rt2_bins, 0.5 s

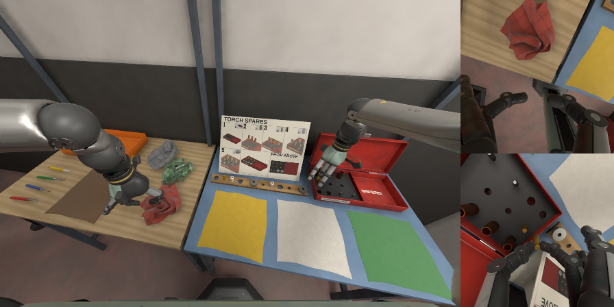R 568 -419 109, -8 9 -99, -68 73 12, 5, tips 0 -12 144, 23 78 145, 0 10 146, -23 78 145. L 366 268 213, 0 1 -100, 10 -100 -1, 28, tips 0 24 129, 23 -102 129, 0 -22 130, -23 -103 129. Base. Head 0 45. Camera 136 -1 669, 70 0 -71, 0 -100 0

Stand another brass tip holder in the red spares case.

0 127 77 124 127 127 128 255 128 128 128 128 128 128 128 128 128 128 128 128 128 128 128 128 128 128 198 128 128 128 128 128 128 128 128 128 128 128 128 128 128 128 128 128
